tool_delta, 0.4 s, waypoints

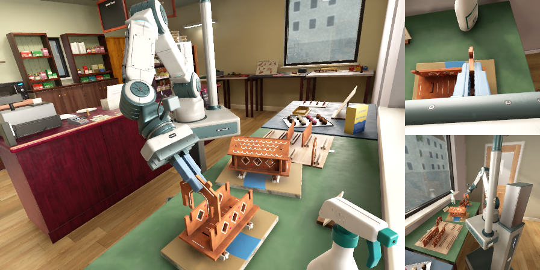R -31 240 378, 54 72 -44, -63 0 -77, 5. Base. Camera 431, -3 34 94, 100 10 0

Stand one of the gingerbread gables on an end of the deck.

R492502508499500500501 B500500500
